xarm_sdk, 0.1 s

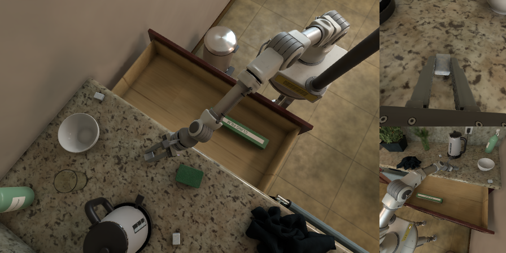R 327 782 941, 49 65 -59, 80 -60 0, 25. Camera 152 771 1758, 13 -20 -97, -83 -56 0
arm.set_servo_cartesian([326.8, 781.5, 941.5, -179.9, -54.1, 52.8])
arm.set_gripper_position(265)

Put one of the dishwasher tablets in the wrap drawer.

arm.set_servo_cartesian([351.0, 749.9, 955.8, -179.9, -54.1, 48.7])
arm.set_gripper_position(203)
